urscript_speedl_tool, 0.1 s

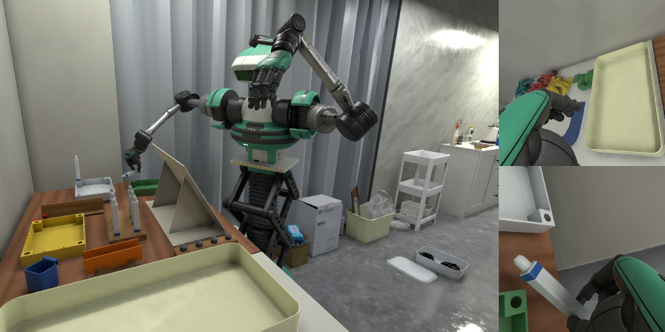R -577 399 1378, 11 94 33, -94 -1 35, 5, tips 15 32 124, 16 59 126, 7 45 63, -10 43 56, -22 42 51. L 39 18 707, -1 100 0, 49 1 87, 96, tips 15 12 123, 21 -106 124, 4 -106 125, -13 -107 122, -28 -104 102. Base. Camera 479, 1 25 97, 100 -4 0

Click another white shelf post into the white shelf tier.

speedl(in_tool([0.082, 0.064, 0.001, -0.21, -0.05, -0.68]), a=5) # right
rq_move(255) # right
set_thumb([0.000, 0.000, 0.000]) # right
set_index([0.000, 0.000, 0.000]) # right
set_middle([0.000, 0.000, 0.000]) # right
set_ring([0.000, 0.000, 0.000]) # right
set_little([0.000, 0.000, 0.000]) # right
speedl(in_tool([0.000, 0.000, 0.000, 0.00, 0.00, 0.00]), a=5) # left
rq_move(0) # left
set_thumb([0.000, 0.000, 0.000]) # left
set_index([0.000, 0.000, 0.000]) # left
set_middle([0.000, 0.000, 0.000]) # left
set_ring([0.000, 0.000, 0.000]) # left
set_little([0.000, 0.000, 0.000]) # left
set_base([0.000, 0.000, 0.00])
